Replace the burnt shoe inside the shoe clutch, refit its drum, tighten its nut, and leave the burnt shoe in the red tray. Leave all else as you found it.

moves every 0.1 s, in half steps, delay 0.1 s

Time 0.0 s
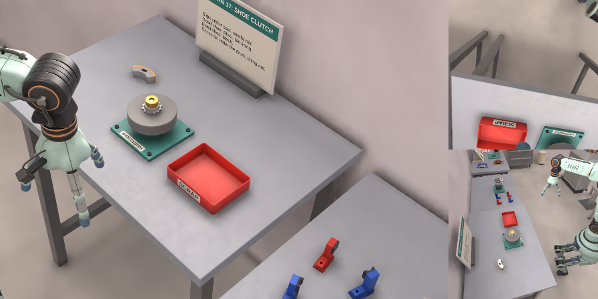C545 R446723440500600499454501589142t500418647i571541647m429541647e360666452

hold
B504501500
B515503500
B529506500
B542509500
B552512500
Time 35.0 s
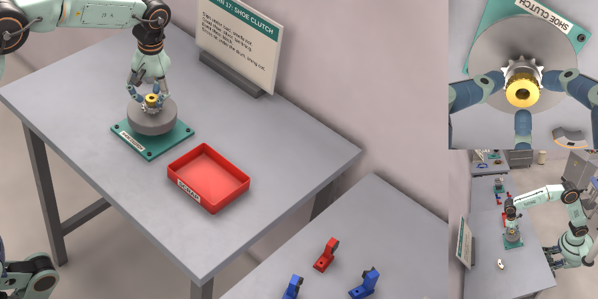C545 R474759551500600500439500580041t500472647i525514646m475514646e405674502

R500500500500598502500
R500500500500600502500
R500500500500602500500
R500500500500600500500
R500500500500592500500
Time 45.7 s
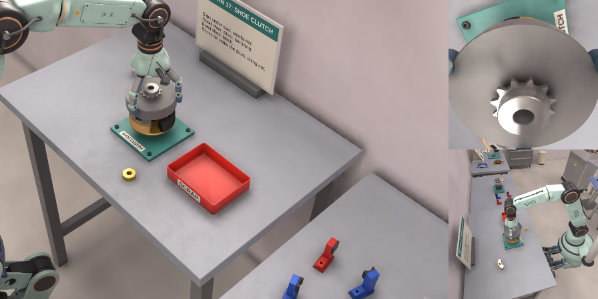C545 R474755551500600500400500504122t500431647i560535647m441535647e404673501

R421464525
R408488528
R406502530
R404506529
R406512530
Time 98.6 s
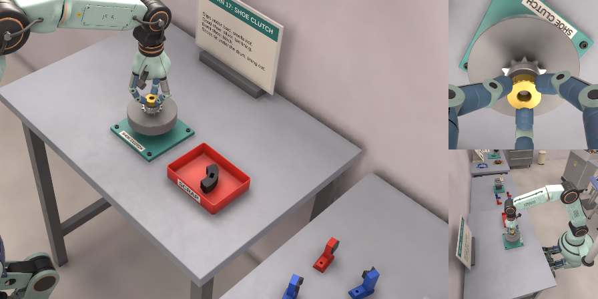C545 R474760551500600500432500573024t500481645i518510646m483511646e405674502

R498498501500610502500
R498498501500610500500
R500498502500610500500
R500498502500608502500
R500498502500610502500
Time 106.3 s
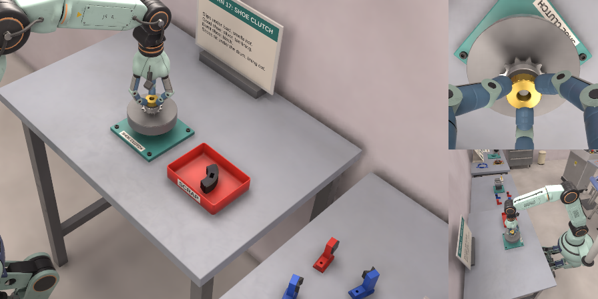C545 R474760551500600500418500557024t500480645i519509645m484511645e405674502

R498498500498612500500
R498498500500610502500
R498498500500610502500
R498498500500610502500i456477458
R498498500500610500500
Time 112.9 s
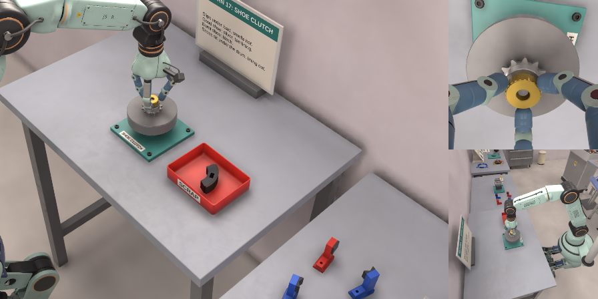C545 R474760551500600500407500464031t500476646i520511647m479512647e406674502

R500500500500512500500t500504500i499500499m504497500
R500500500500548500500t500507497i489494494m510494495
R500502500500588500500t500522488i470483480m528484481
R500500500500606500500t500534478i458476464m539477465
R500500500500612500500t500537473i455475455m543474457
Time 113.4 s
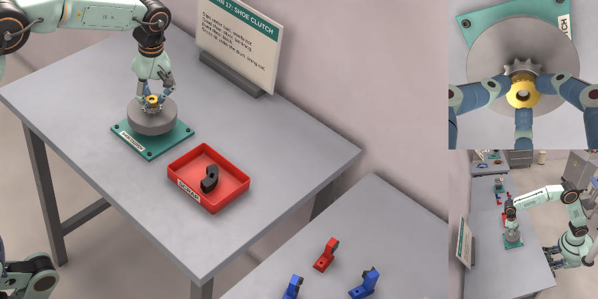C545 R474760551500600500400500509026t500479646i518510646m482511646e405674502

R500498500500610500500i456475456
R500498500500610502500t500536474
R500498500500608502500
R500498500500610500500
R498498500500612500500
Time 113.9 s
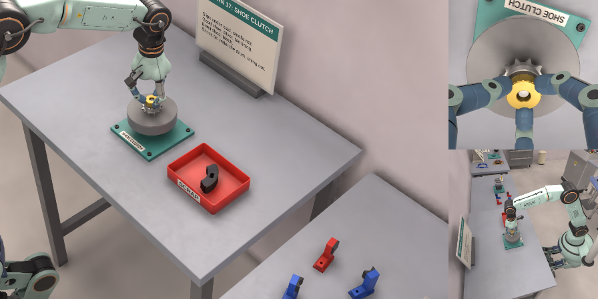C545 R474761551500600500457500590024t500480645i518510646m483511645e406674502

R500498500500610500500
R500498500500610502500
R500498500500610502500
R500498500500610500500
R500498500500610500500i455476456m541474458
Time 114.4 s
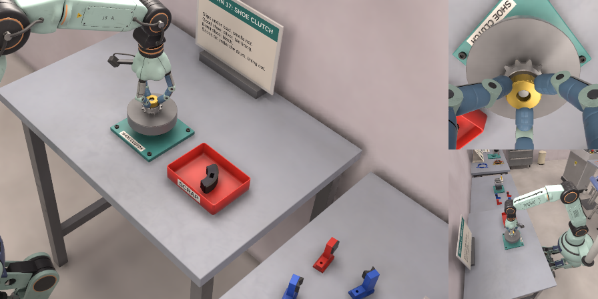C545 R474761551500600500556500583024t500480645i518509646m483511645e406674502

R500498500500610502500
R500498500500610502500
R500498500500608500500
R500498500500610500500
R500498500500612502500
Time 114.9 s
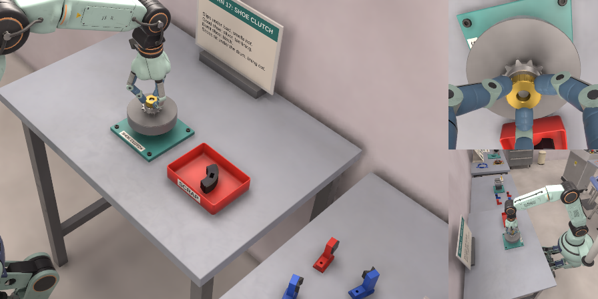C545 R474761551500600500600500495024t500480645i518510646m483511645e405674502

R500498500500610502500
R500498500500612502500
R500498500500608500500
R500498500500610500500
R500498500500610502500
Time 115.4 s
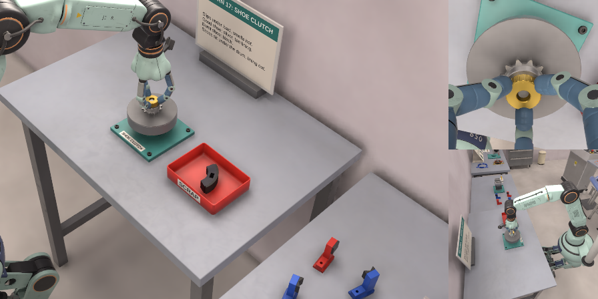C545 R474761551500600500547500412024t500480645i518510646m483511645e405674502

R500498500500612502500
R500498500500612500500
R498498500500612500500
R500498500500604502500
R500498500500564502500
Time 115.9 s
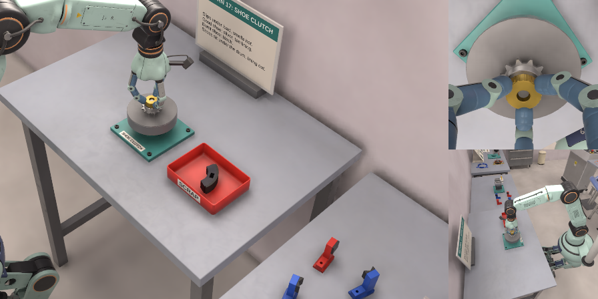C545 R474761551500600500447500415024t500480645i518510646m483511645e405674502

R498498500500522500500i455477457m541473458
Rt500534477i457477460m540474461
Rt500529482i461480469m535477470
Rt500522489i470485481m527482481
R500498500500498500500t500508497i489494495m510493495
R500498500500494500500t500499500i501500500m500501500
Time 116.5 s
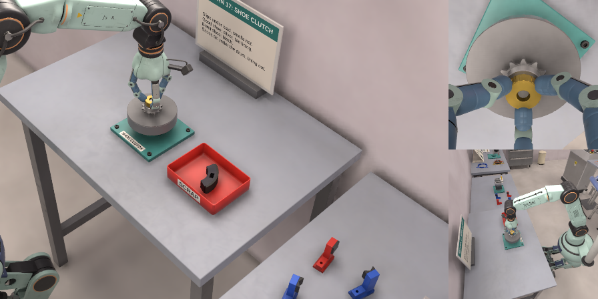C545 R474761551500600500432500426025t500480645i518510646m482510646e406674502

R500498500502490500500t500497500i502501500m498501500
R498498500502482500500t500496500i504502500m497502500
R500500500500446500500t500497499
R500500500500410498500
R500500500500392498500t500499500i502501500m498501500
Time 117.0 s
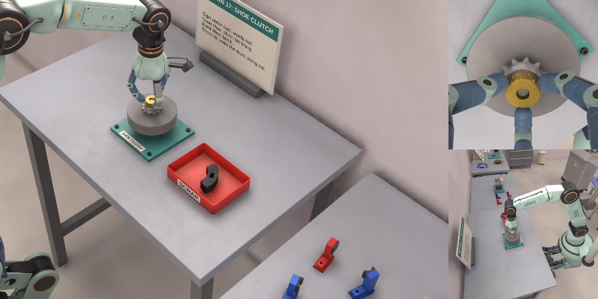C545 R474760551500600500450500414034t500475646i521513646m479512646e406674502

R500500500500392500500t500499501i502501500m498501500
R500500500500392500500t500498501i502501500m498501500
R500502500500388500500t500498501
R500500500500388498500
R500500500502392499500
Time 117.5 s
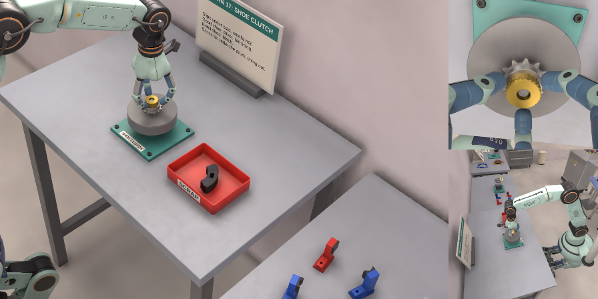C545 R474761551500600500549500413039t500473646i524514646m476514646e405674502

R500500500500390500500
R500500500500390500500
R500500500500390500500m499500500
R500500500500390500500
R500500500500390500500
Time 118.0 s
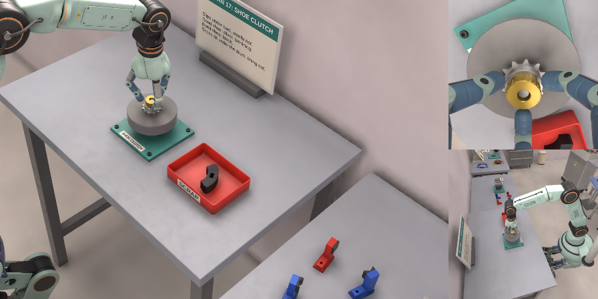C545 R474761551500600500600500508040t500472647i524514646m476514646e405674502

R500500500500392500500
R500500500500390500500
R500500500500388498500
R500500500502390499500
R500500500500392500500
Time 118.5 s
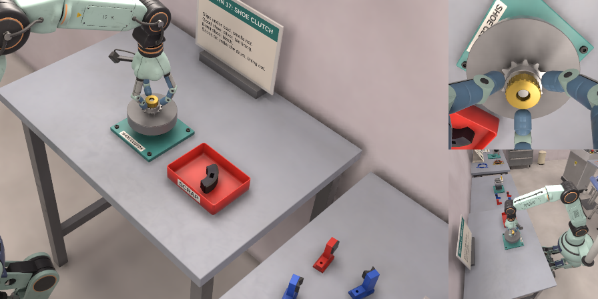C545 R474761551500600500553500585040t500472647i524514646m475514646e405674502

R502500500500388500500
R500500500500394500500
R500500500500434500500
hold
R500500500
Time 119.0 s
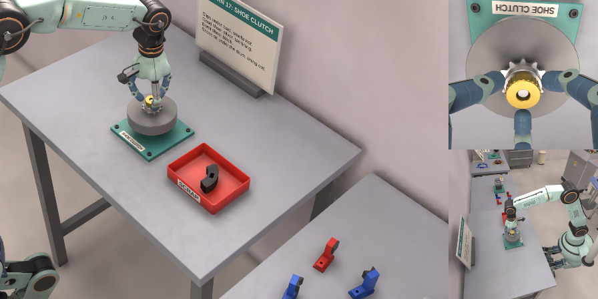C545 R474761551500600500467500594040t500472647i524514646m475514646e406674502

R500500500500500500500
hold
Rt500505500i496498500m504498500
R500500500500502500500
R500500500500504500500t500505500i496498500
R500500500500506500500t500505500i496498500m504498500
R500500500500506500500t500501500i496498500m504498500
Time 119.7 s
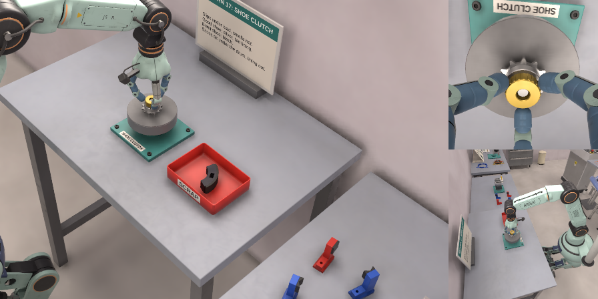C545 R474761551500600500467500594032t500476647i521512646m478512646e406674502

R500500500500506500500t500499500i499499500m504498500
R500500500500512500500t500502499i498499499m501500499
R500500500500544500500t500519492i480488489m519489489
R498500500500580500500t500532482i464480473m534480474
R500500500500598500500i465480473m534479474
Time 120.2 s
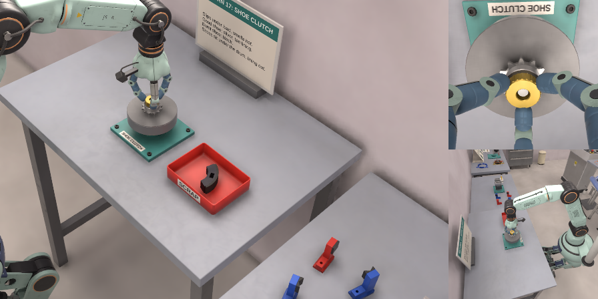C545 R474761551500600500484500599027t500478647i519510646m482511646e406674502

R500500500500602500500t500533479i462479468m537477469
R500500500500598500500t500535476i459477463m539476464
R500498500500600502500t500538472i457475457m542474458
R500498500500600502500i457475457
R500498500500602500500t500537473
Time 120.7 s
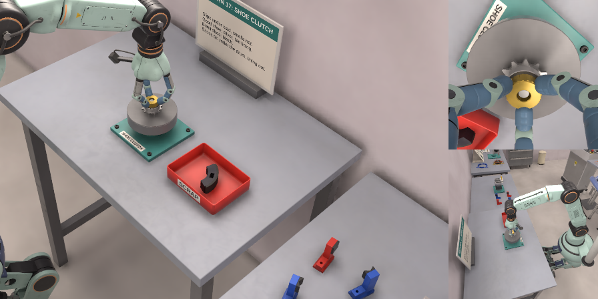C545 R474761550500600500569500573025t500480646i518510646m483511645e405674502

R500498500500600500500
R500498500500600500500
R500498500500602500500
R500498500500602502500
R500498500500598502500
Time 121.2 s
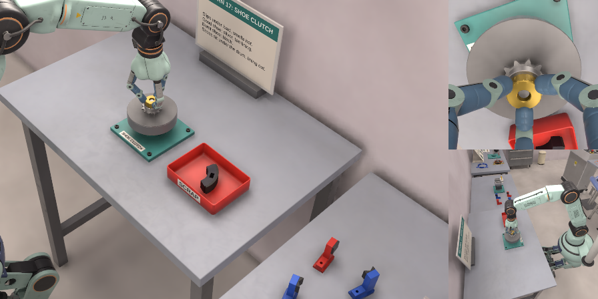C545 R474761551500600500599500486024t500480646i518510646m483511645e405674502

R500498500500600500500t500535475i458477460m539474462
R500498500500600500500t500533479i460479466m536475468
R500498500500596502500t500529482i463481471m532476473
R502498500500582502500t500533479i459480465m536474467
R502498500500560500500t500536475i455480459m537471462
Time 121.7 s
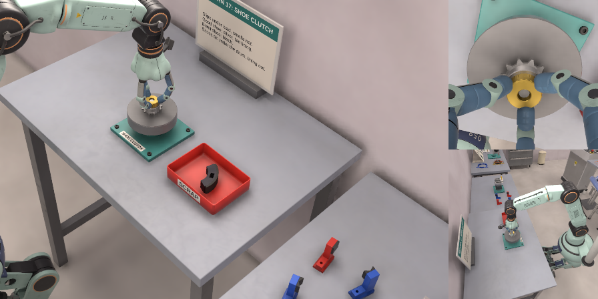C545 R474761551500600500549500413025t500480646i520508646m485513645e405674502

R502498500500534500500t500538473i452481456m537468459
Ri453483457m536466459
Ri453485458m535464458
hold
R499498498500506500500i453486458m534463458
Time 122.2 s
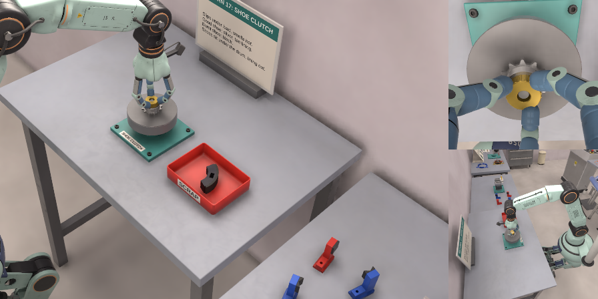C545 R474761551500600500522500403024t500481646i519504645m487516645e406674502

R499498498500528500500
R498498500498548500500t501537473i452488459m534462458
R498498500498538500500
Rt501538473i452492460m531459458
Rt501537473i452494460m530457457
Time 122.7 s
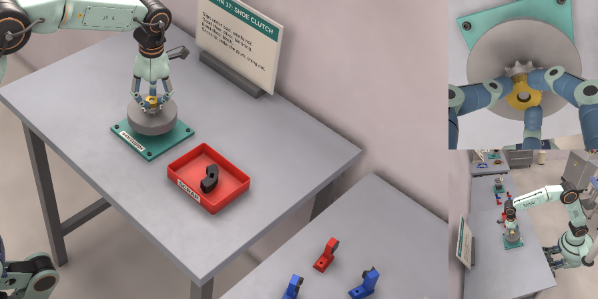C545 R474761551500600500499500400024t500481645i519501645m489519644e406674502

Rt501537474i451495461m530456457
R497498497500506500500t501537473m529455457
R497498497500520500500t502537473i451496461m529454456
R497498497500532500500t502537473i450497461
R497498497500524500500t502537473i450498461
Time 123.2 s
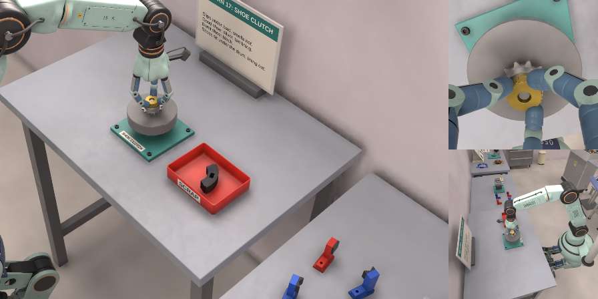C545 R474761551500600500490500400024t500481645i520501645m490520644e406674502

Rt502537473
Rt502536474i452500462
R492496498t502536473
R492496498500506500500t502536473
R492496498500528500500t502536473
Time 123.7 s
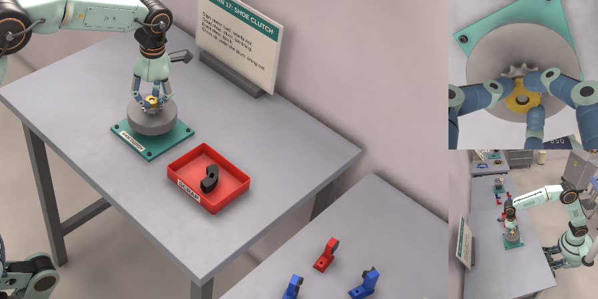C545 R475761551500600500482500402023t500482645i516499644m490521644e406674502

R492496498500548502500t502536474
R490496498500538502500t502535474m527452456
Rt500534475i460488462m527463464
Rt500531477i467491469m512480484
R483502494498500501500t500527482i470494474
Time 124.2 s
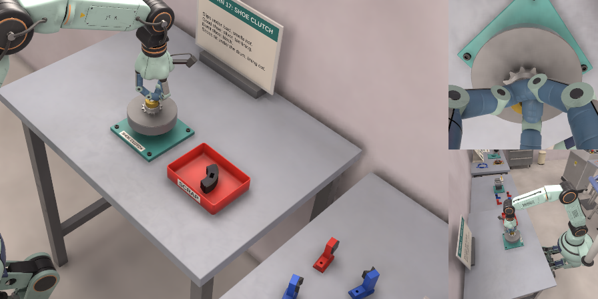C545 R476760552501600501458501409004t500491640i507491637m509504631e406674502

Ri469495473
Rt500487506i502515509m482501515
hold
R487510493497512503500i500514508m484500513
R492512498i498510505m495499505
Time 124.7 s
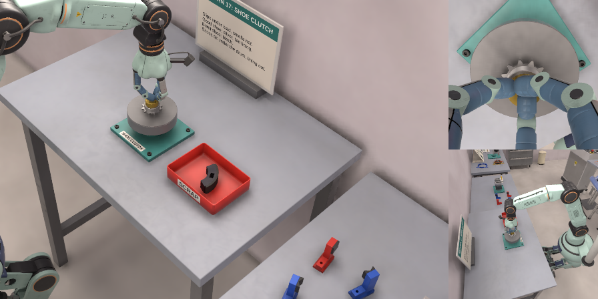C545 R475759551501600501457501410005t500482645i509495642m499503643e405674502

Rt500455503i497509504m497499504
R496516499500500502500t500448500
Ri496508503
Ri495508503
R501502502500500500500t500513499i489504497m506494496
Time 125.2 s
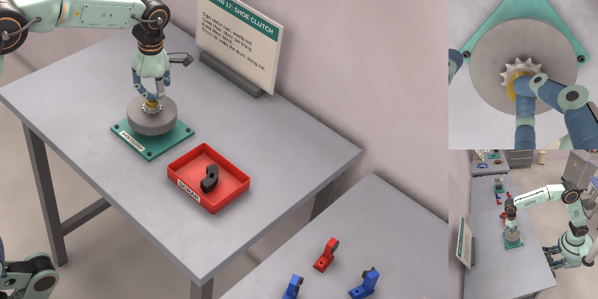C545 R474759551501600501453501412040t500429647i508494644m500503644e405674502

R501502502t500538498i471494480m524484479
Rt500554490i459486457m537476455
Rt500545486i460487455m540475447
Rt500524490i483494483m536478451
Rt500504499i504503513m532480455
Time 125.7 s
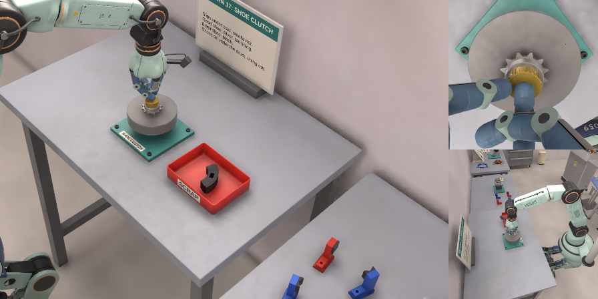C545 R472760551500600500453500412025t500484637i468482607m508496640e405674502

Rt500495504i513507525m529482458
Rt500493504i509505515m528482460
Rt500498502i499501498m530481455
Rt500501500i495499491
Rt500503499i496500494
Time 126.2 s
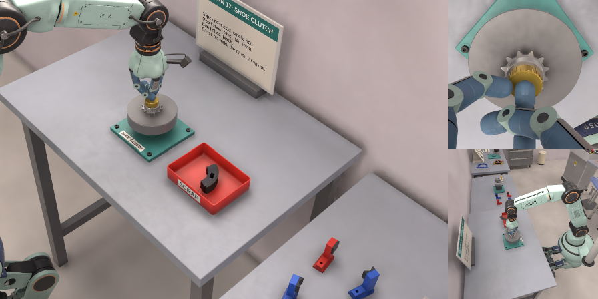C545 R472759551500600500453500412025t500480641i474483620m509497641e405674502

R519490499501488496500i499501500
R521484499501472496500t500501500i502503505
R521480499501452496500
R519480499501432496500t500499500i501502503m525484461
R504492499499424498500i502509508m507491488
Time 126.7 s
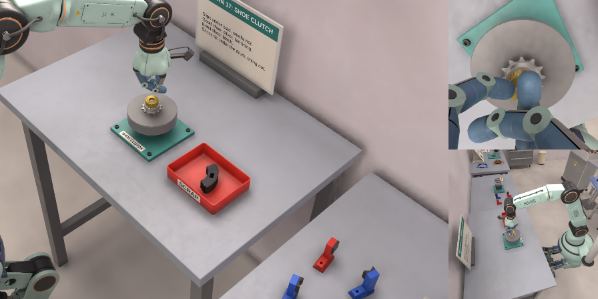C545 R475757550500600501478501402039t500483640i472475613m526490623e405674501

R500492500499422498500i502510509m505492492
R500494500500444500500i502510510
R502498500500474500500t500501500m506491488
Ri502509508
R500500500i501509506m507490486
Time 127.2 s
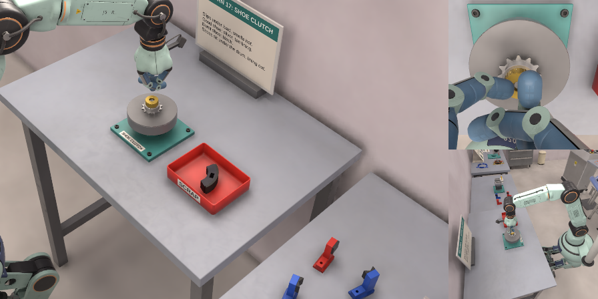C545 R476755550501600500526500403038t500482640i472476614m525491625e405674501

Ri501508506m506491487
Rt500481500i507512506m485503508
Rt500493499i513516521m484504511
Ri510512514m485503509
Rt500505498i512511514m484505507
Ri512510510m484505506
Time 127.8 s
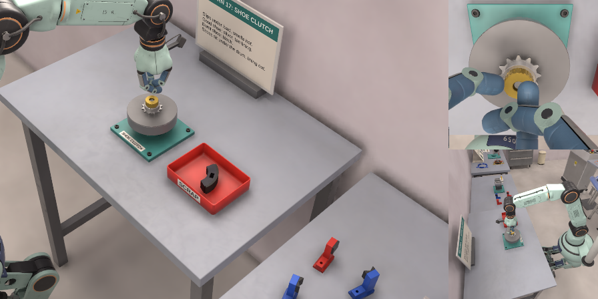C545 R476755550501600500526500403027t500474640i479484623m511498635e405674501

Ri513510511m483506506
Rt500500501i515510511m483508506
Rt500498502i516510510m482508505
Ri516510509m482509504
Rt500498502i517510507m484508502
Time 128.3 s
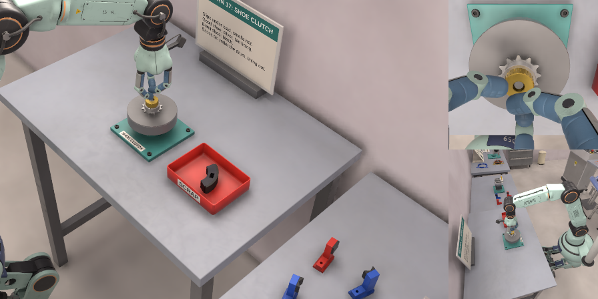C545 R476755550501600500526500403014t500476639i496497636m487509644e405674501

Ri517510506m489506501
Rt500497503i517510505
Rt500492505i518511504
Ri514508502
hold
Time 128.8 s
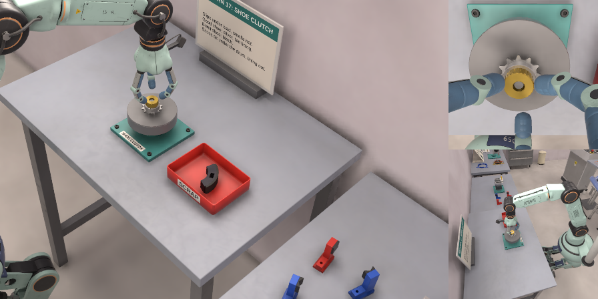C545 R476755550501600500526500403041t500471644i520512646m471517647e405674501

hold
hold
R496512501t500504500i496498500m504498500
R491524502m505497500
R492528500t500504500
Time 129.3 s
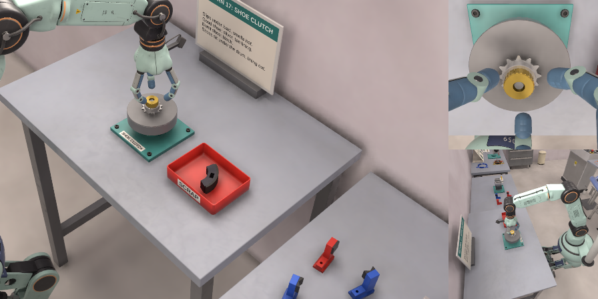C545 R475756551501600500526500403050t500467646i529516646m471517647e405674501

R498524500t500509497i488493495m512493495
R500514500t500501500i499499500m502499500
Ri501501501m498501501
hold
hold
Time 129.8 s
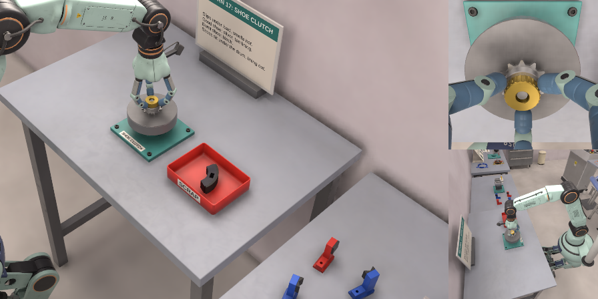C545 R474761551501600500526500403038t500472646i523513646m477513646e405674502

Rt500504500i496498500m504498500
hold
Rt500504500i496497500m505497500
Rt500504500i496497500m505497500
Rt500504500i496498500m500500499
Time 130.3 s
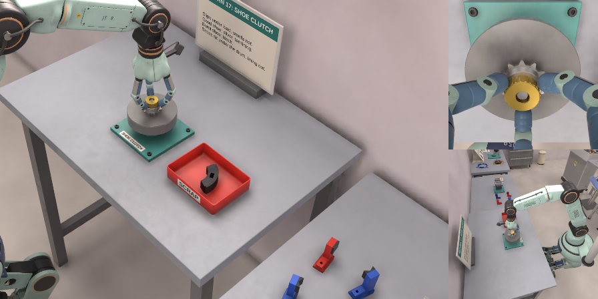C545 R474761551501600500526500403032t500476646i520512646m479512647e405674502

Rt500502500i496498500m500500499
Rt500514494i481489490m521488489
Rt500526485i468481476m535480476
Rt500528483i466480472m537479472
Rt500529482i465479470m538479470
R500498500500506500500t500532479i462477465m541477465
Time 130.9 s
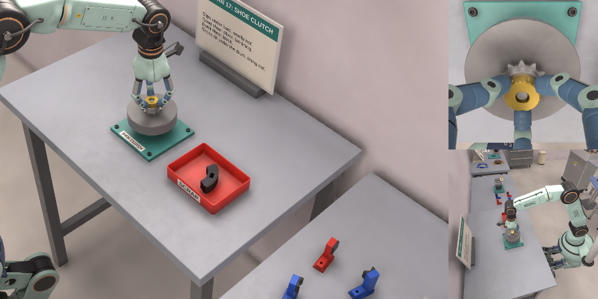C545 R474761551501600500526500403025t500479645i517510646m481510646e405674502

R500498500500512502500t500535476i460475460m544476459
R500498500500516502500t500536474i458475457m545475456
R500498500502518500500t500534476i459476460m543475460
R500498500502514499500t500529482i463480469m537477469
R500498500500506500500t500527484i464481471m534477472
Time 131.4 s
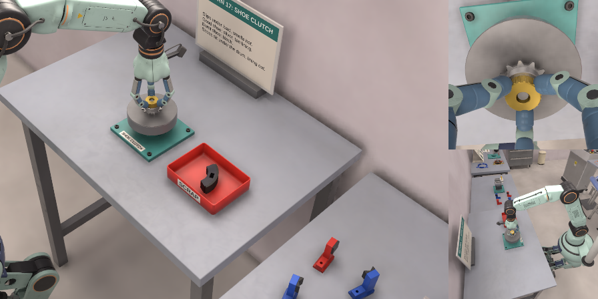C545 R474762551500600500514500401025t500480645i518509646m483512646e406674502

Ri463482471
Rt500531480i459480465m537474466
Rt500534476i457479459m541473460
R500498500500508500500t500536475i455478456m542472458
R500498500500522500500
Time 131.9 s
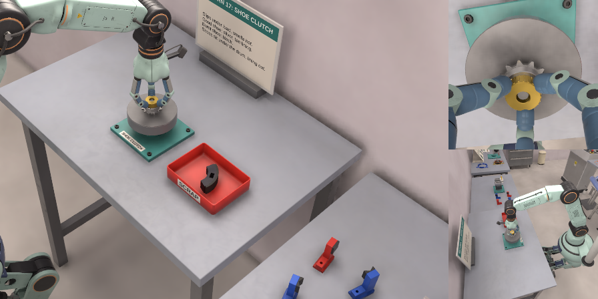C545 R474762551500600500512500401025t500480645i518509646m483512646e406674502

R502498499500522500500m541471458
R502498499500512500500
hold
Ri453481456m539469459
hold
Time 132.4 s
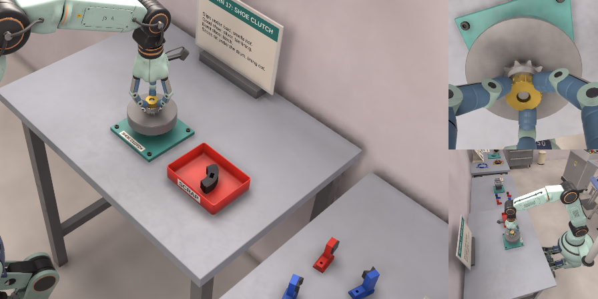C545 R474762551500600500500500400025t500480645i519507646m485514645e406674502

R502498500500508500500i453482456m538468459
R502498499500522500500
R502498499500524500500
Ri452483456m537466459
hold
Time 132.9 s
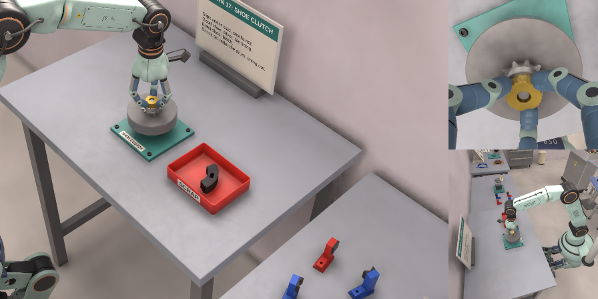C545 R474762551500600500489500401025t500480645i520505646m486515645e406674502

Ri451485456m536464459
hold
R502498499500508500500t501536475i451486456m535464458
R502498499500518500500
R502498499500520500500t501536475i451487456m535463458
hold
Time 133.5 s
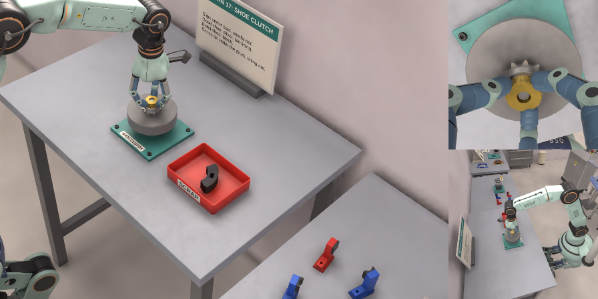C545 R474762551500600500482500402024t500480645i518505645m485516645e406674502

Rt501536474i453489458m536461457
Rt501536475i454490459m536460457
R496498501500502500500t501536474i454491459
hold
Rt501536474i453492459m535459456
R496498501500508500500t501536475i453492460
R496498501500522500500t501536475
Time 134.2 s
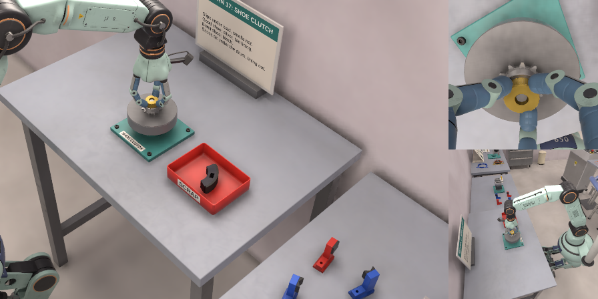C545 R475762550500600500478500402024t500480645i516505645m484516646e406674502

R496498501500524500500t501536474i453493460m535458455
Rt501536474m534457455
Rt501536474i454495461
Rt501535475i453495461
Rt502535475i453496461
R494498500500506498500t502535475
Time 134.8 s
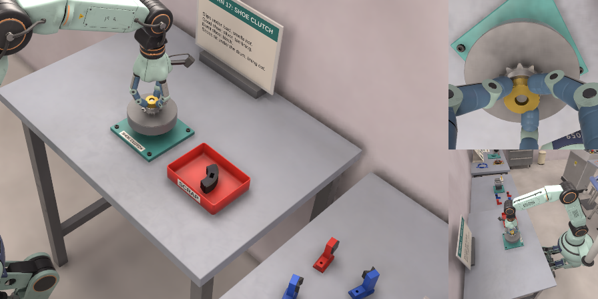C545 R475762550500600500468500405023t500481645i516504644m485517646e406674502

R494498500500514498500t502535475
R494498500500516500500t502535475
Rt502535475m533456455
Rt502535475
Rt502535475
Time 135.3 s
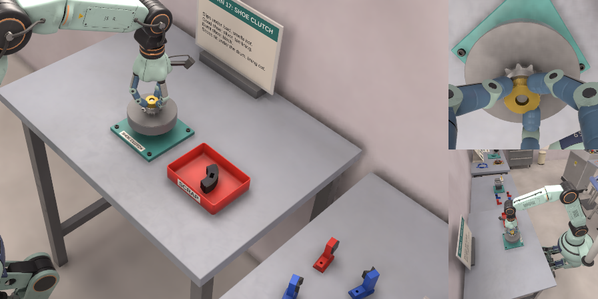C545 R475762550500600500461500408023t500481644i516503644m486518645e406674502

Rt502535475
R494498500500500500500t501520490i468495480m529470474
R494498500500492500500t500499500i499500500m501500500
R496496501502490500500t500498500i502501500m499501500
R496496501502494500500t500497500i503503500m496502500
R496490501500496500500t500490500i509509500m489503500
R498480501t500474501i522518500m476506500
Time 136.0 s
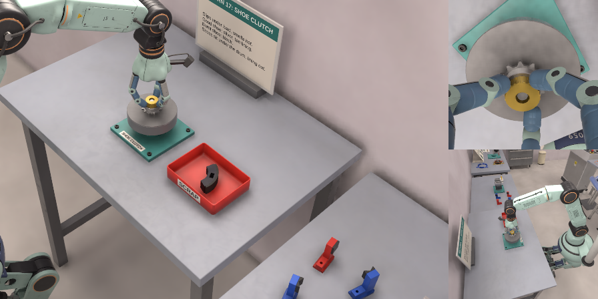C545 R475761551500600501467501406030t500477645i521504645m485520646e406674502

R500466500t500465501i532526499m469510500
R500450498t500462501i534524500m465514500
R495434497t500466501i532521500m465517500
R485422492t500479501i522513501m474513500
R472424480t500489500i512507500m486507499
